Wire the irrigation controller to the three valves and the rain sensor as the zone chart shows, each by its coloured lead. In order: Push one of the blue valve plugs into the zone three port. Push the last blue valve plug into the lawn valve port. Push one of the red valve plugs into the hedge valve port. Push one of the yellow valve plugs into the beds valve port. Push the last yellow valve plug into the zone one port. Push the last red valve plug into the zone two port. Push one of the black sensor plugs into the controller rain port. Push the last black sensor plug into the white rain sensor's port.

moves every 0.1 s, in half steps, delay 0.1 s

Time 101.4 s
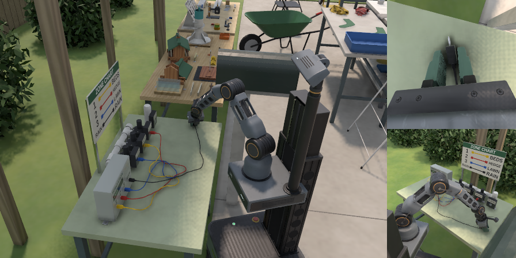C534 R511811721489589544597500525023e557711648

R500500500500500500477
hold
hold
hold
hold
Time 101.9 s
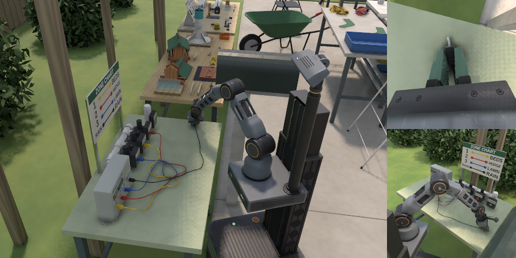C534 R511811721488589544597500525013e557711648

hold
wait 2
R498484498500498500500
R494466496500494500500
R490452493500484500500
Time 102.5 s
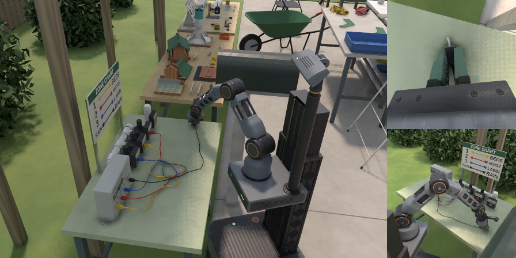C534 R511808721488589544597500526013e558711648

R484448491500474500500
R479450487500466500500
R471454480500464500500
R465464476500462500500
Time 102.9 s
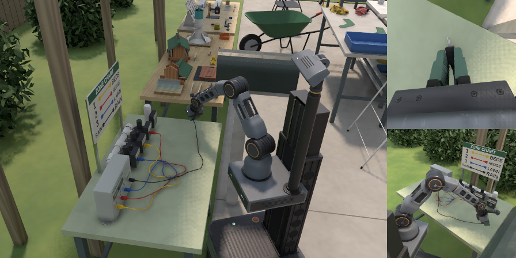C534 R507798719480589541590500544013e561706644

R463472474500462500500
R461484472500462500500
R460490470500464500500
R460498470500464500500
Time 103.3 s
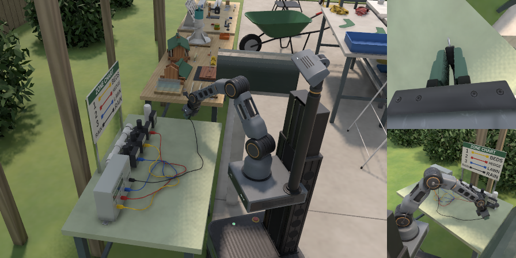C534 R499793713469589534574500567013e562704641

R460502470500462500500
R457504472500462500500
R455506472500462500500
R453508474500462500500
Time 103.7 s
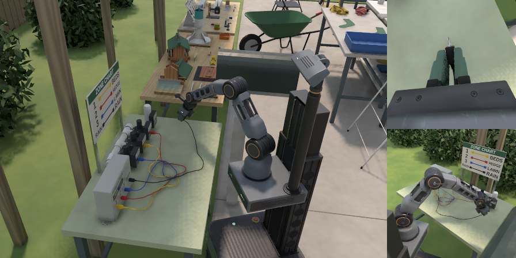C534 R490793707462589524554500584013e559705641

R453508478500464500500
R453510482500466502500
R453512486500468502500
R456512492500474500500
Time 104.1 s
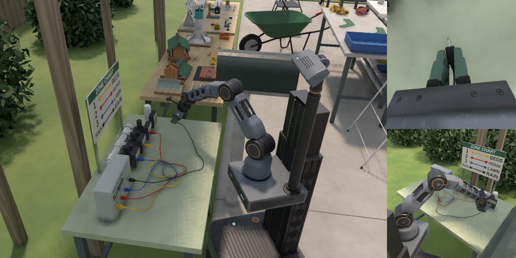C534 R480795702456589514530500595013e555708643

R460510498500478500500
R466508500500486500500
R470508502500494500500
R482506501
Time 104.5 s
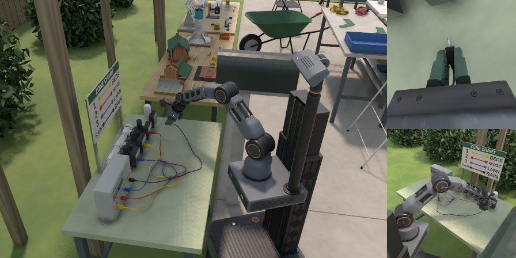C534 R472797702455589507517500599013e550714645

R494502502
hold
hold
R496500504
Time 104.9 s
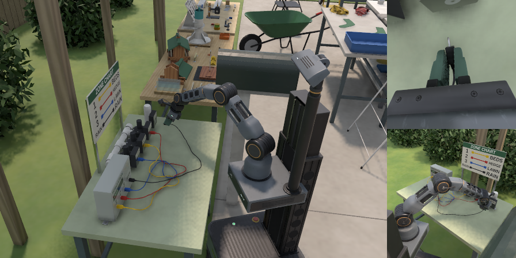C534 R470798702455589507517500599013e548716646

R489498509
R481498513
R477500515
R475498517502498502500
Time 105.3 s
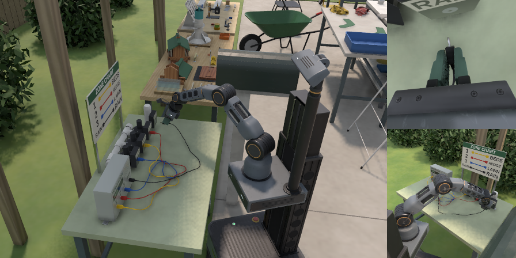C534 R468798704455589507517500599013e547718647

R473498517
R473498513
R476500507
R482500503
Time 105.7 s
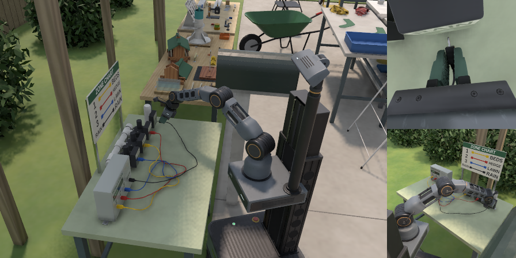C534 R462798707455589508516500599013e544723649

R486498501
R488500501
R488500503
R486500503
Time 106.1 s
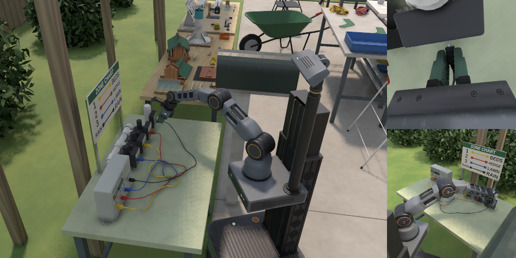C534 R459798708455589507516500599013e542726650

R484500503
R484500503
R480500505
R480500505
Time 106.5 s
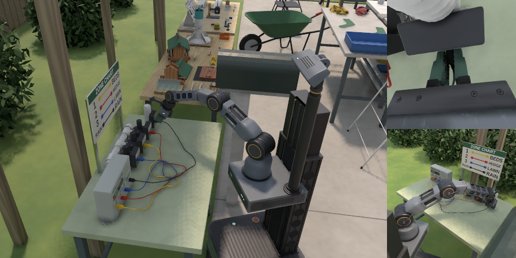C534 R457797708455589507516500599013e541728650

R480500505
hold
hold
R488500505
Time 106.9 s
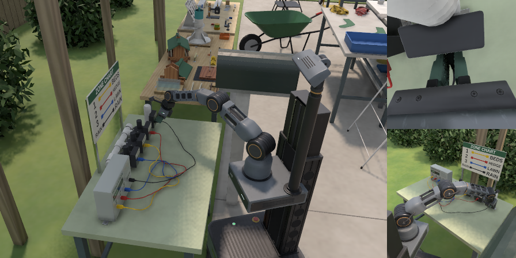C534 R457797708456590507516500599013e540730651

R496500504
R500500502
R504500500
hold
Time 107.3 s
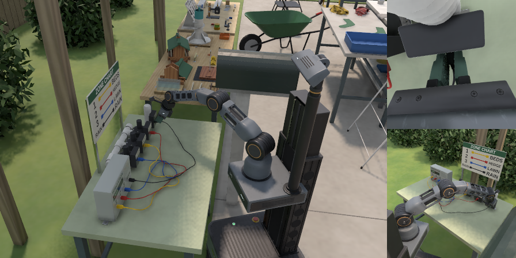C534 R457797708455589508516500599013e541728650

hold
R504500500498500500515
hold
hold
hold
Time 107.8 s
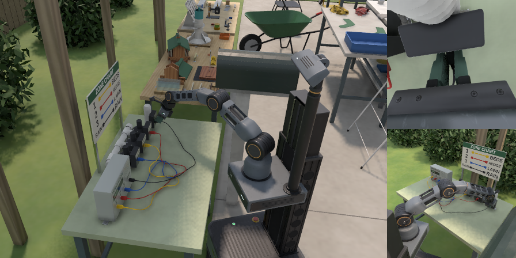C534 R457798708454589507516500599017e541728650

hold
hold
R502496500
R512484497
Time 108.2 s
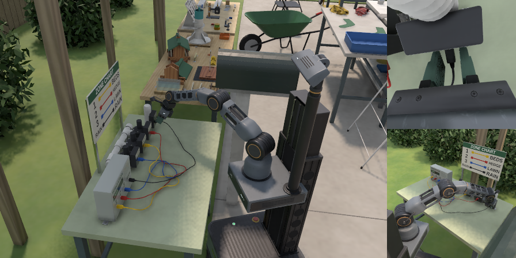C534 R458798708454589507516500599028e541728650

R526466495500500498540
R542448492500500496540
R557436491500500494540
R569430488499500486540
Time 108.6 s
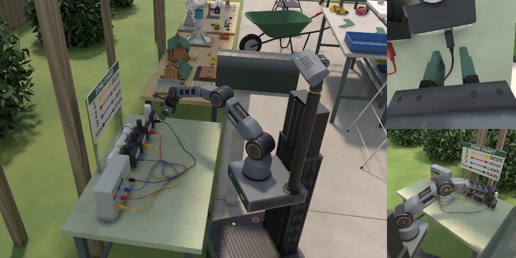C534 R464789707456589507516500599028e545721648

R575428488497500480540
R575436488495500476533
R571442488495500478500
R561450489497500480500
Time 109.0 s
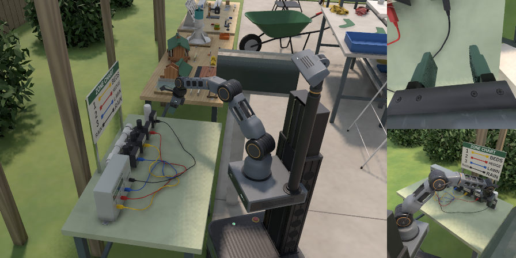C534 R480775704469595505516500599060e553710643

R552458493497500484500
R540468494497500488500
R528476495498500492500
R514488497
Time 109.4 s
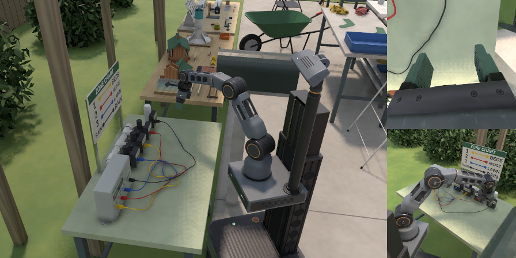C534 R490766703478598504516500599071e559705640

hold
hold
hold
hold
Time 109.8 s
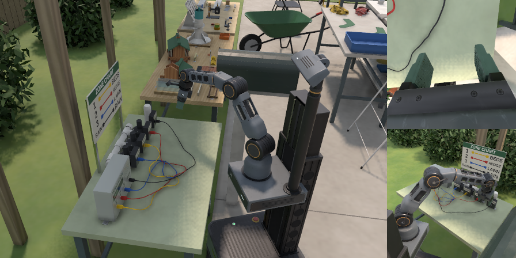C534 R491766702479598504516500599071e559704640

hold
hold
hold
hold
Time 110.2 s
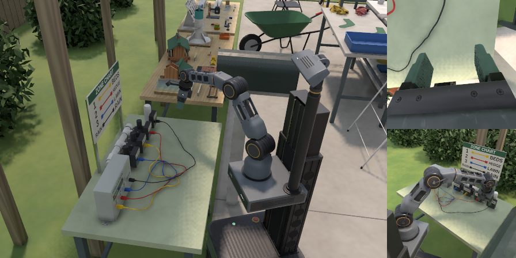C534 R491766702479598504516500599071e559704640

hold
hold
hold
hold
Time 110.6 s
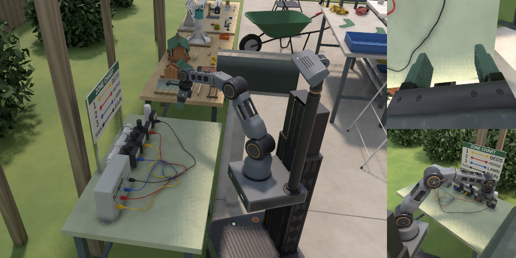C534 R491766702479598504516500599071e559704640

done
